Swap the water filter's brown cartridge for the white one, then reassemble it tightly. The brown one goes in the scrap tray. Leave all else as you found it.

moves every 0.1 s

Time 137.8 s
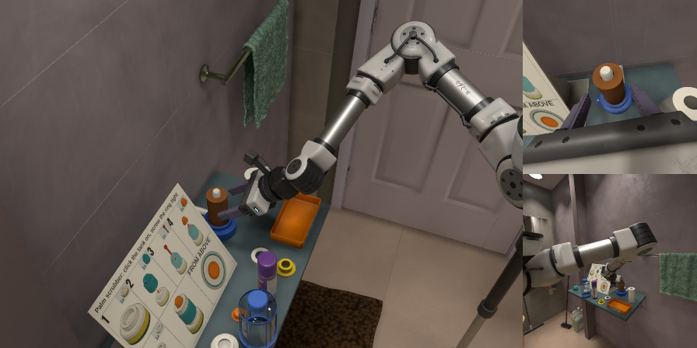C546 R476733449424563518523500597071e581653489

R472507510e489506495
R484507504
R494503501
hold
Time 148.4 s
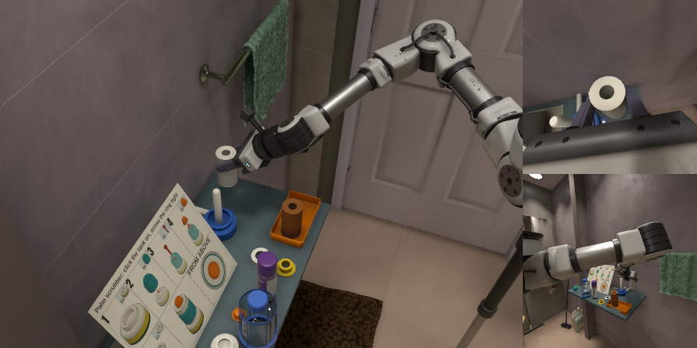C546 R475722475426562527535500594048e594656497

R494455475500495500500e498467491
R493460467500494499500e494474490
R493466462500494499500e492491494
R493472461500495500500e488498494
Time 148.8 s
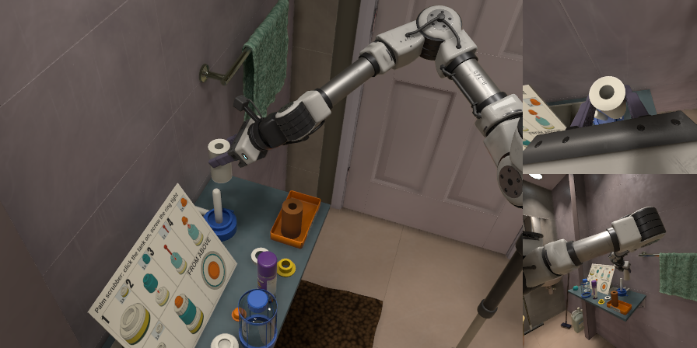C546 R473706461425563521527500596048e592646493

R493480462500495500500e486497493
R494494471500496500500e487498493
R496507482500497500500
R498509493
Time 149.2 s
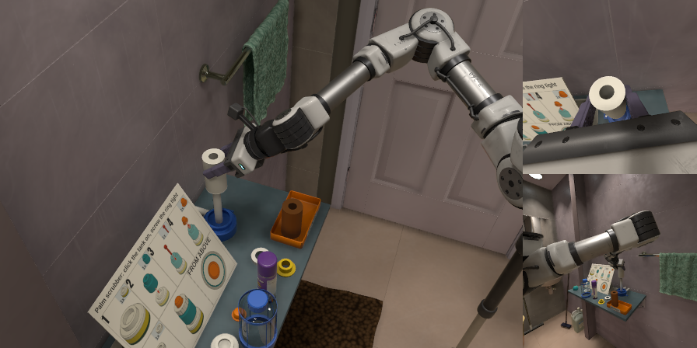C546 R471705450424563517522500597048e588646491

hold
hold
hold
R500503500
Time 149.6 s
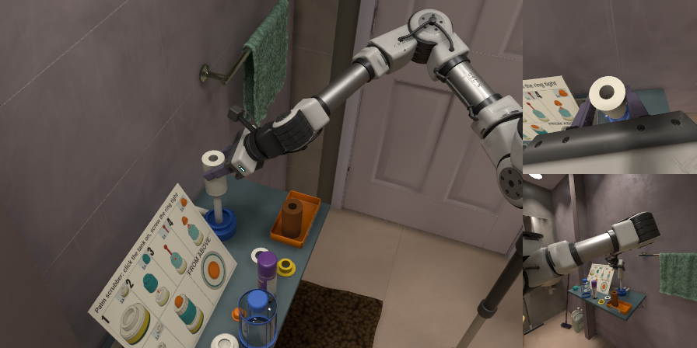C546 R471705450424563517522500598048e587647491

R500506500
R500509500
R500509500
R500509500
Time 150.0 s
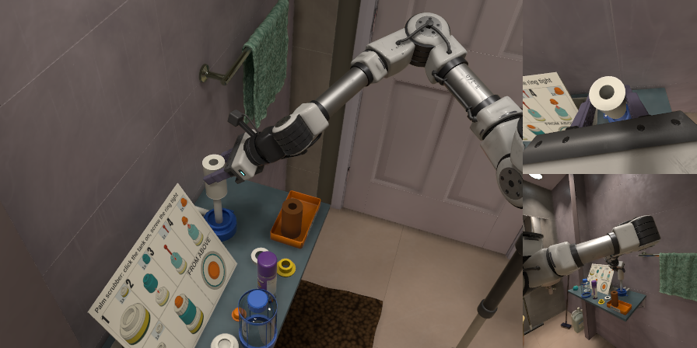C546 R471709450424563517522500598048e587649491

R500511500
R500522500
R500533500e494520502
R500540500e493524502
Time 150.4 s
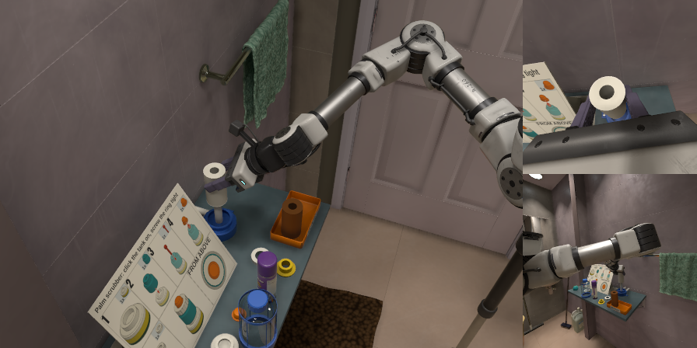C546 R471717450424562518522500598048e585654492

R500542500499501500500e495527503
R500543500e495529502
R500544500
R500541500
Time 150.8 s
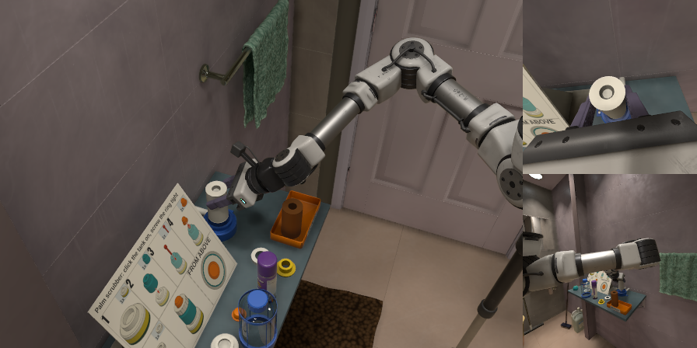C546 R471732450423562518523500597048e583665493

R500536500
R500525500
hold
hold
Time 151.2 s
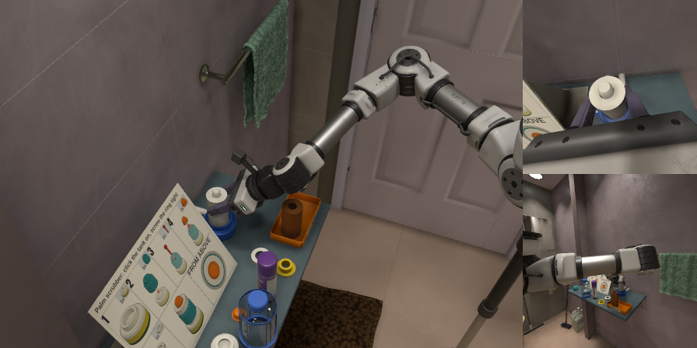C546 R471735450423561518523500597048e582670493

R500510500
R500504500499500498518e500495500
R500502500e500494500
Re500496500
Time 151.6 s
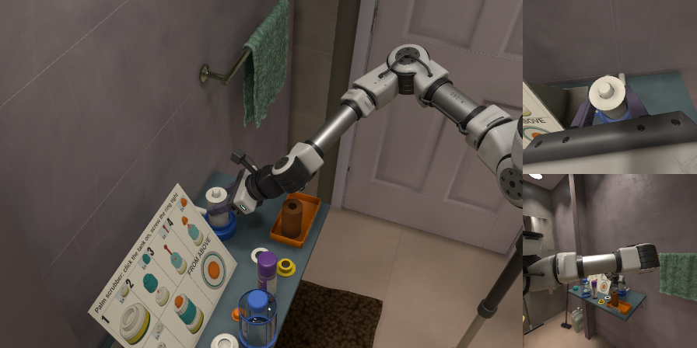C546 R471735450423562518523500597049e582669493

hold
hold
hold
R502498500
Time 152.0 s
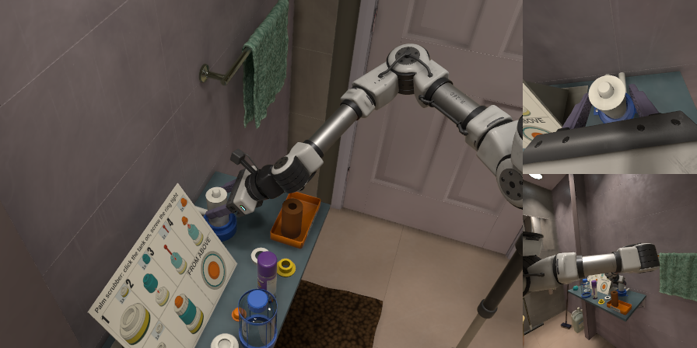C546 R471736450424562518523500597066e582668492

R512493497500502500500
R524487492500505500500
R536487484500507500500e507493503
R543492477500508500500e504495502
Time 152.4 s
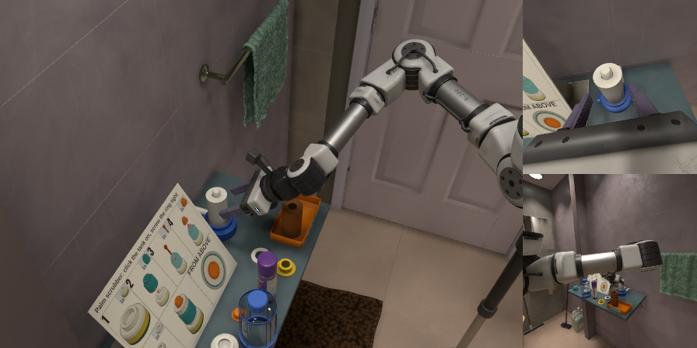C546 R482731446425562523529500596066e585666494

R545501472500509500500
R543511469500510500484
R540518466500510500500e479523490
R538522465500509499500e473525483
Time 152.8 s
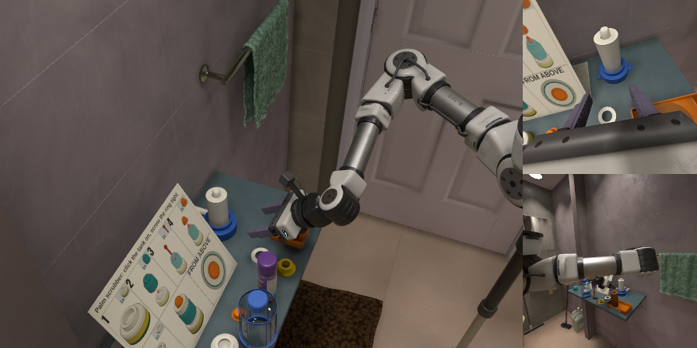C546 R499736433429562532542501591061e582671492

R537523465500509499500e469524479
R536523466501509499500e462512473
R531521471501508500500e460498470
R523515479501506500500e465487471
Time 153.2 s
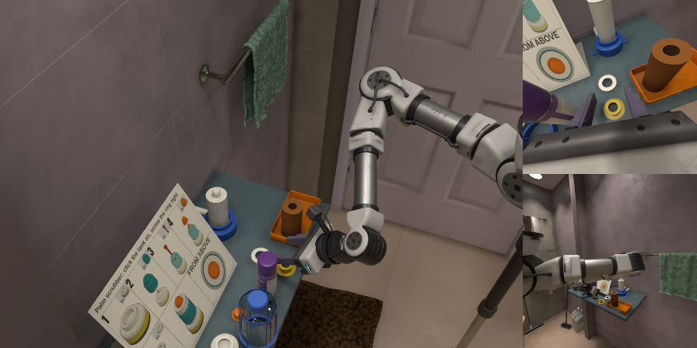C546 R513745421433562540552500586050e568676482

R513509489e480492481
Re493496493
hold
R500500500
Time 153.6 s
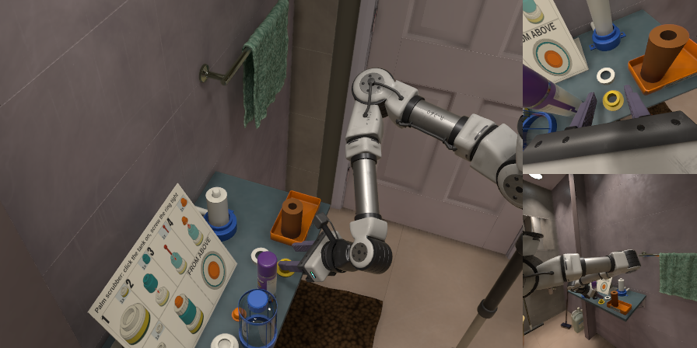C546 R515746419434562542553500585050e563674477

R500501500
R497511501e496498496
R494520503e492494492
R494524503499500500500e492498492
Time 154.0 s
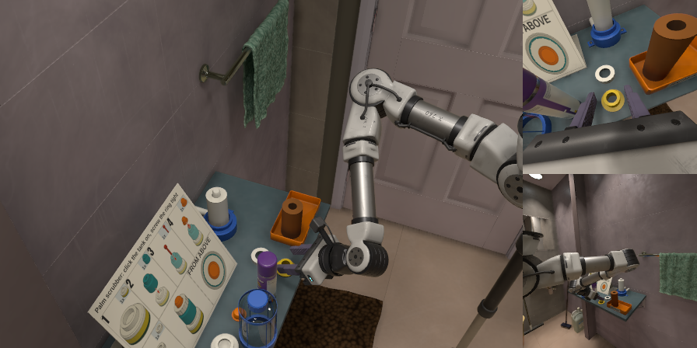C546 R513751420434562542553500585050e561673476

R495521503
R497513502
hold
hold
R500500500500500500476
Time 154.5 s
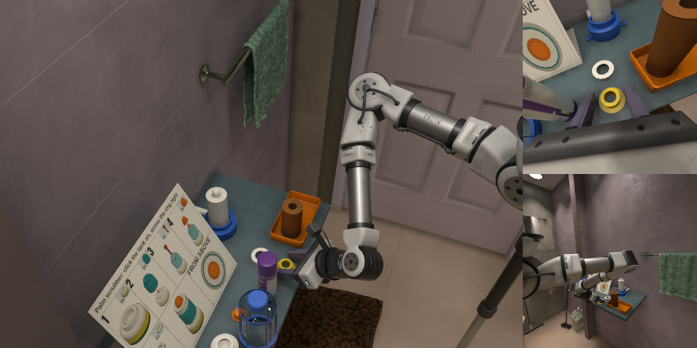C546 R512756420434563541553501585050e560675475

R500500500
hold
hold
hold
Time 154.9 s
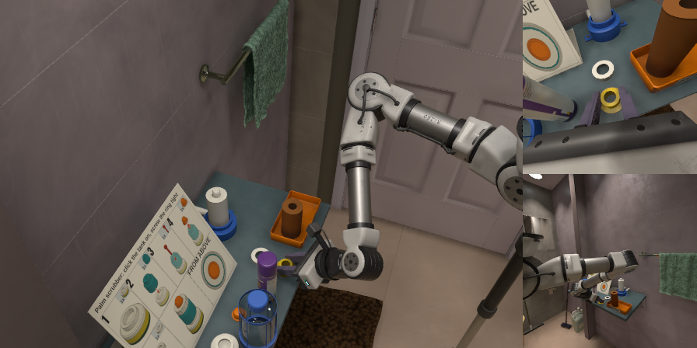C546 R512756420434563541553501585031e560675475

hold
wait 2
R500496500
R499490501
R493480505500498500500
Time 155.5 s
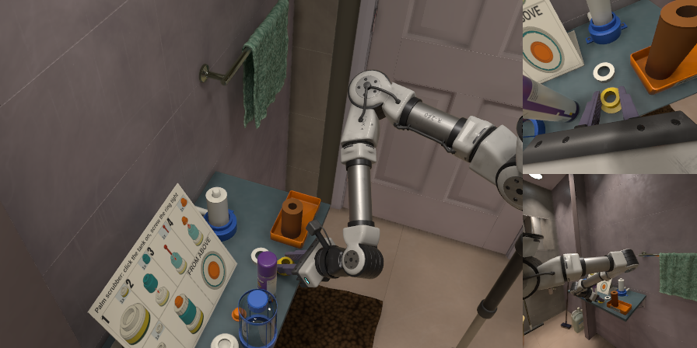C546 R512753421434563541553501585031e560674475

R485471511500496500500
R476466518500494500500e520461517
R469465523500492500500
R465465526500492500500
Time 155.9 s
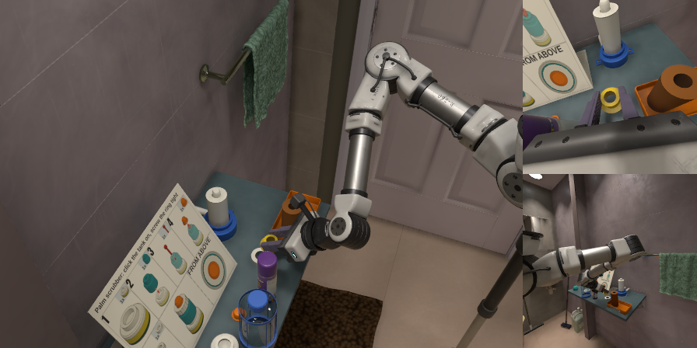C546 R502739428431563535545500589031e568660481

R465466527500492500500
R465465527500492500500e525467509
R465465526500492500500e523471507
R465465525500492500500e523487511
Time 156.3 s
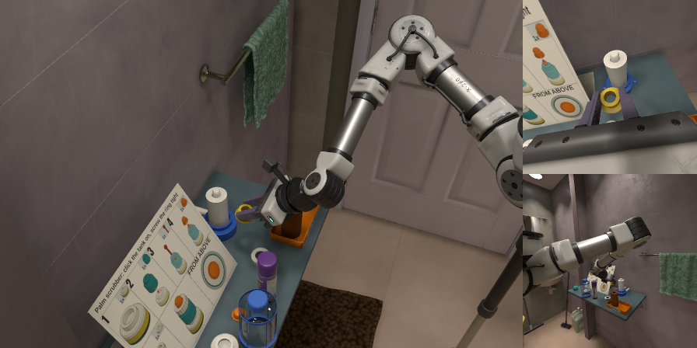C546 R487725439427563527535500594031e578647485

R465467526500492500500e521497512
R466472526500493501500e516505511
R469480524500493501500e510507508
R478497517500494500500e504512506
